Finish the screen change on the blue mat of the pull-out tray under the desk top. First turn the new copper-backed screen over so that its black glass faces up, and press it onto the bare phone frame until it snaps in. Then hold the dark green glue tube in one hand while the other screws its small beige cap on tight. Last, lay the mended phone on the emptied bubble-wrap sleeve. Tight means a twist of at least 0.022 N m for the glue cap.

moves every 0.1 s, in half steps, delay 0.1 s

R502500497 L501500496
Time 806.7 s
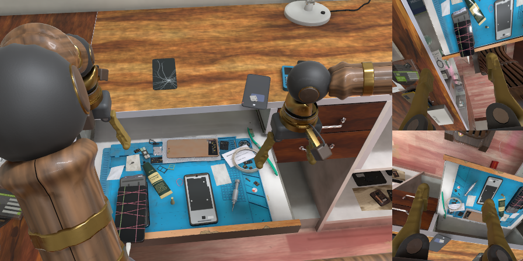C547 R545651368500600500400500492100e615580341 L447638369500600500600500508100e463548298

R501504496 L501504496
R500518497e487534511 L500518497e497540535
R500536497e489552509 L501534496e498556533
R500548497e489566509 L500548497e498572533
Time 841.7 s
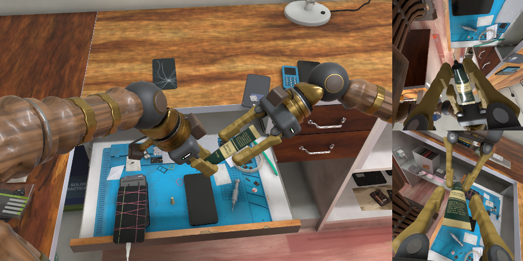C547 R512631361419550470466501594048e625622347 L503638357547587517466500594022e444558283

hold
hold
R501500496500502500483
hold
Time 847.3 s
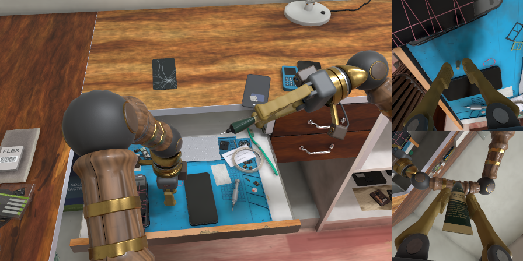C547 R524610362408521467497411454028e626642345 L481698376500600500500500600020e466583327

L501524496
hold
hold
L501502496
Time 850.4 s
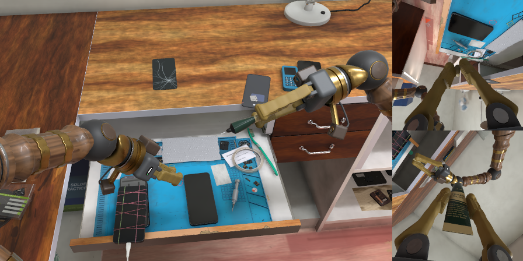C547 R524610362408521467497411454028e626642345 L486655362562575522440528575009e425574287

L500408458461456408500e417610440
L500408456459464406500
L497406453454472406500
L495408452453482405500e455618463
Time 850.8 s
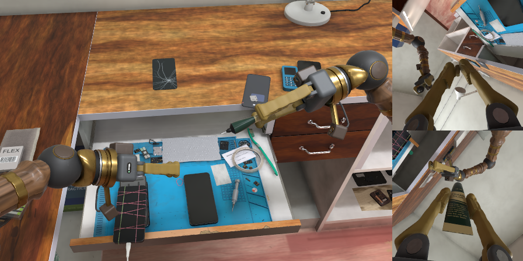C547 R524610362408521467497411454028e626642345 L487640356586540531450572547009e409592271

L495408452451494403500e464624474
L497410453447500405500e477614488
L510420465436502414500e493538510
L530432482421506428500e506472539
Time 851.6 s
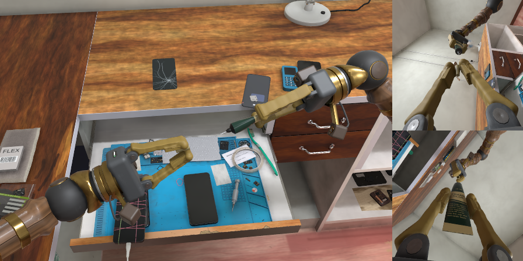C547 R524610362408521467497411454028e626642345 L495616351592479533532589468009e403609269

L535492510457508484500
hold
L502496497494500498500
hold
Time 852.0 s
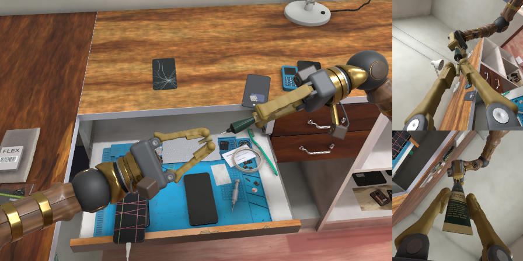C547 R524610362408521467497411454028e626642345 L503615354592479534539569439009e407600277

L498498496
hold
L501498498
L508498499
L517496500499498502500
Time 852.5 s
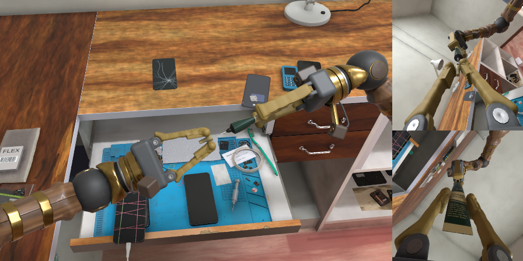C547 R524610362408521467497411454028e626642345 L504614354592479534538569439009e407599278

L520496502
L520494502
L518494503
L513494502
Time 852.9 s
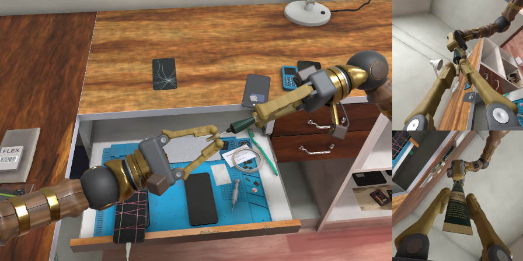C547 R524610362408521467497411454028e626642345 L507614355592480534538569438009e408598280

L512496501
L509496501
L510496500
L509496501
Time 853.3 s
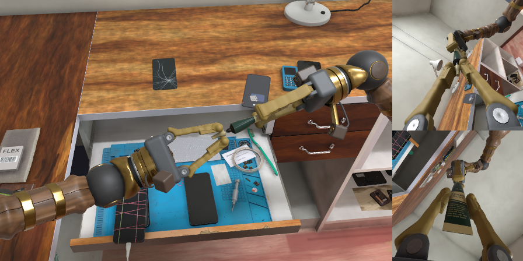C547 R524610362408521467497411454028e626642345 L509613355592479534538569438009e409597283

L507496500
L506496499
L504496498
hold
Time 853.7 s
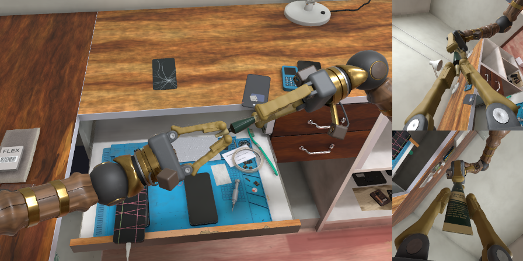C547 R524610362408521467497411454028e626642345 L511613356592480534538569438009e410596284

L502498497
hold
hold
hold
hold
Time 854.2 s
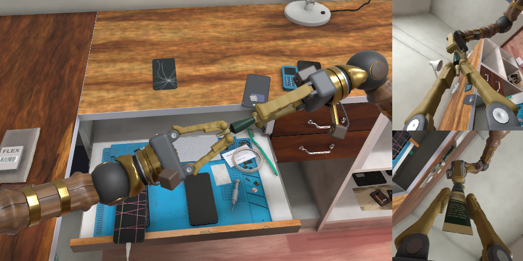C547 R524610362408521467497411454028e626642345 L511613356592479534538569438009e410596285

hold
L498500496
hold
L496500495
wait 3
L501498498
L504496498502500501500
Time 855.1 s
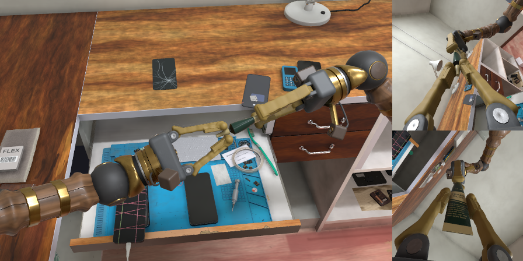C547 R524610362408521467496411454028e626642345 L511613356592479534538569438009e410596284

R501498496494502498500 L506496499505498504500
R501498496486504495500 L502498497515496506500
R499498494461508486500 L501498496538492515500
R499498494438514477500e510470503 L500498497564486524500
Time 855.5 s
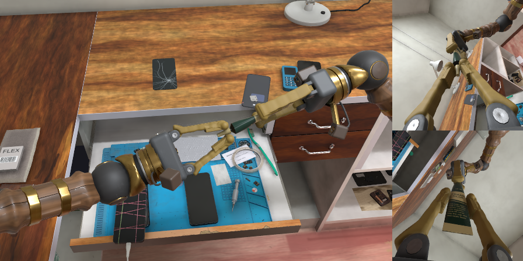C547 R524610362408521467495410457028e627642345 L512613356592480534538571441009e410596285

R498500496416518469500 L501498498587480533500
R501500496405522464500 L501498498599478537500
R499500494399522462500e513464499 L501498498605476539500
R499500494396524460500 L500500497607476540500
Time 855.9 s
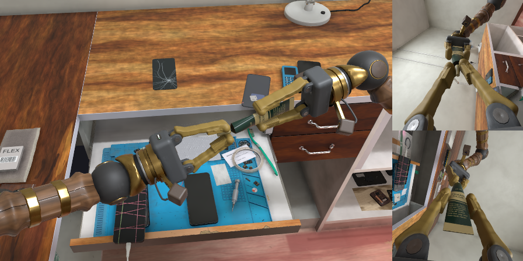C547 R524610362408521467479402498028e631636345 L512613356592479534528594481009e409599285

R499500494396522460500e498476503 L501498498608476541500
R499498494396522460500 L501498496608476541500
R499500494396522460500 L501498498608474541500
R501498496396522460500 L501498498607476540500
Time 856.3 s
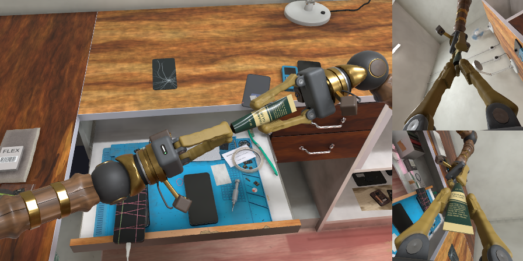C547 R524610361408521466463427557028e634631344 L512613356592479533504590544009e408603285

R500498493398524461500 L501498498607476540500
R500498493398524461500e495482504 L501498498607476540500
R500498493396522463500e491494506 L501498498608476541500
R499498494395522461500e484506508 L500498497608476541500
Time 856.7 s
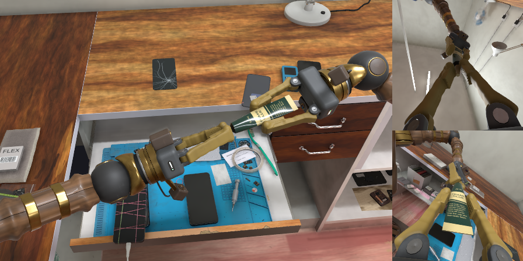C547 R524610361408521467463482591028e637625343 L512613356592479533479545587009e407607285

R498496496395522461500e483508510 L500498497608476541500
R501496496395522461500e483510510 L501498498607476540500
R501496496396522463500e484508508 L502498497607476540500
R501498496396524463500e487508508 L502500497607476540500
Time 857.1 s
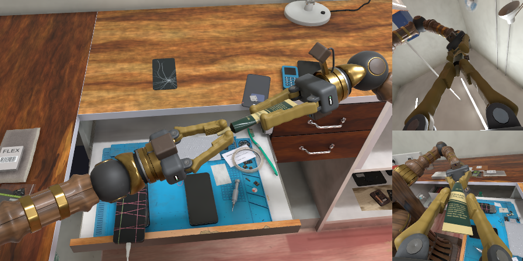C547 R524610361408520466478546586028e637625343 L512613356592480533463479591009e406610285

R498496496396524463500e484510508 L501500496608476541500
R498494496396524460500e484504508 L501498496608476541500
R500496497395524461500e483508510 L501498496608476541500
R500496497395524461500e483512510 L502498497607478540500
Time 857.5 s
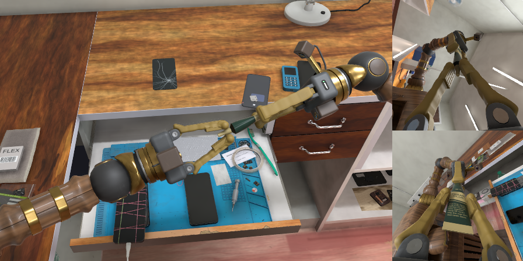C547 R524610361408520466503589545028e637625343 L512613356592480533464423553009e405614284

R500496497396524463500e483512510 L502498497607478540500
R500496497396522463500e483510510 L502500497607476540500
R498496499396522463500e483510510 L501498498608476541500
R498496499394524463500e484508508 L501500496608476541500
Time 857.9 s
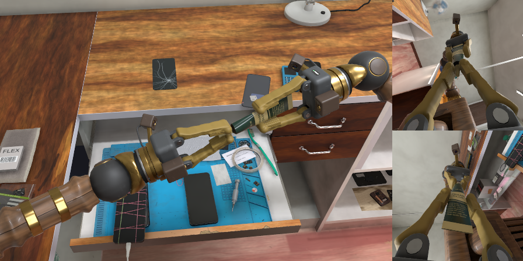C547 R524610361408520466527595484028e637625343 L512613357592480533482402492009e405617285

R498498499394524463500e487510508 L502500497608476541500
R498498499398524464500e487510508 L502500497604478537500
R500496497419520472500e484514508 L504498495584482531500e509510526
R500498497445514480500 L502498494556488521500
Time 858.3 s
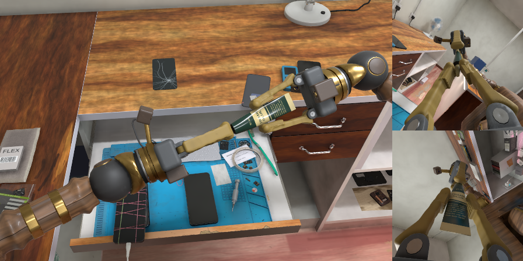C547 R524610361408520466539560430028e637624343 L512613357592481534508425435009e405620284

R500498497471508489500 L502498494531494512500
hold
hold
hold
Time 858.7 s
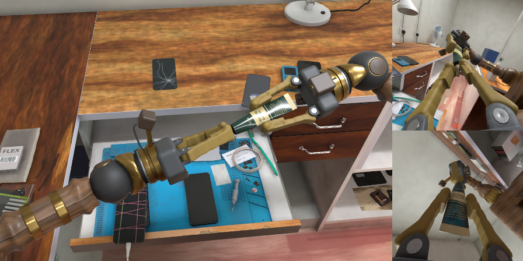C547 R524609361408520467539537416028e637625343 L512613356592481534519445418009e404621284

hold
R501498498488504496500 L501498496512498504500
R501498498479506492500 L502498497524496508500
R501498498479506492500 L502498497524496508500
hold
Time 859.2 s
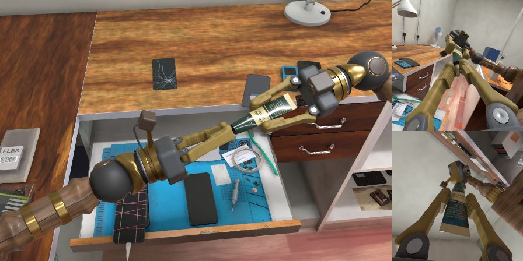C547 R524610361408520467538532413028e637624343 L512613357592481534521450416009e404622285

L501498496
hold
L501498496500500500504
hold
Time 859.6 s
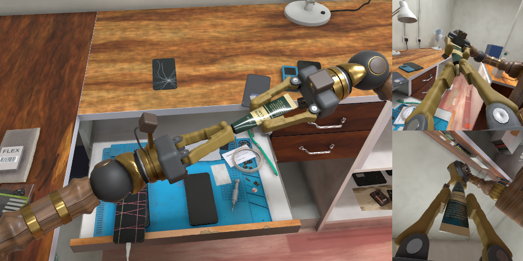C547 R524610361408520467538526411028e637623342 L512613356592481533522456413008e404622285

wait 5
L502498497
hold
hold
L504498495500500500510
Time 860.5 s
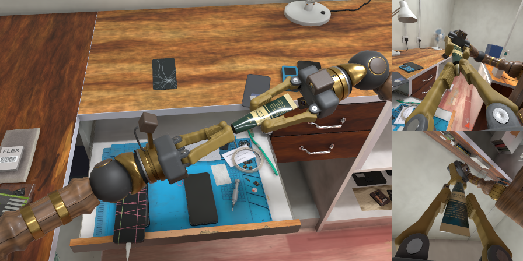C547 R524609361408520467538526411028e637623342 L512613356592481534523456413008e404622285

hold
L504498495500500500515
hold
L501498498
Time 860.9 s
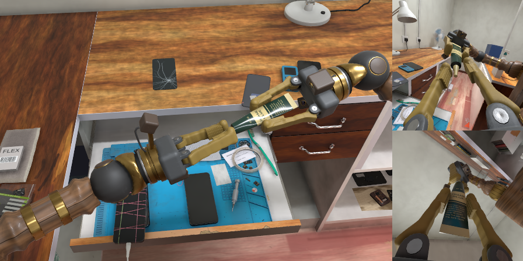C547 R524610362408520467537526411028e637623342 L512613356592481533523456413024e404622285

hold
L495500496
L486502492
L472506487498500499500
R498498496502500501500 L458508480496500499500
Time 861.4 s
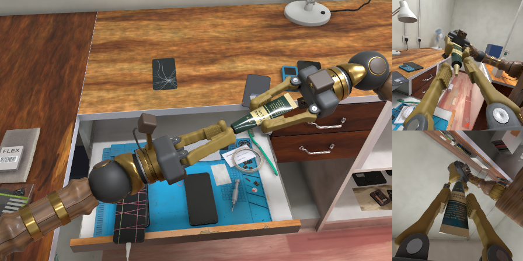C547 R524610362408520467538526411028e637623342 L511613356592481534523456413024e404622284

R496502495515496503500 L451512479482502502500
R494508495537490507500 L452512481459504502500
R490516493562484513500 L463512486435506505503
R487520493583478518500 L474512491419504506500
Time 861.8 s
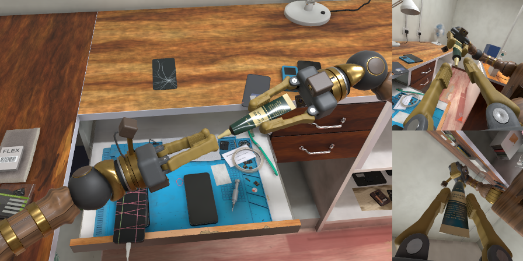C547 R523610361408522466540537416028e636624343 L503615353593486535522445420025e402621275

R485524494595472522500 L480510493409502506500
R484528496602468522500 L482510494401498508500
R482528494609464524500 L483510493395494509504
R482530494615458526500e447532519 L481510492391484508500e518422516
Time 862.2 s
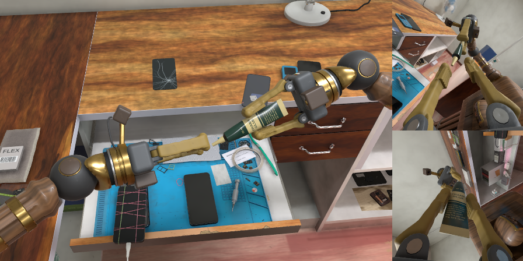C547 R521615361411530466543579456028e632627345 L500618353593509535524413458030e402616270

R480532493619452526500e446532518 L479510492387476510500
R480532493621448528500e443530518 L477510491385466509500e528406515
R480534493621444528500e445526515 L476510492387460510504e532408523
R480532493619440526500 L479512492390452512500e532420531
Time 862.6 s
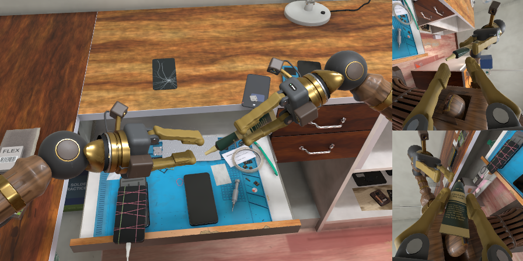C547 R517621361415541466532590529028e626631347 L496620353587536533530407522034e404604269

R480534493616436527500 L479514492393446515500e534428539
R480532493616432527500 L479512492398440515500e536434543
R480532493613430527500 L477512494402432516504e537442548
R482528494601434524500 L479512492407426517500e537448551
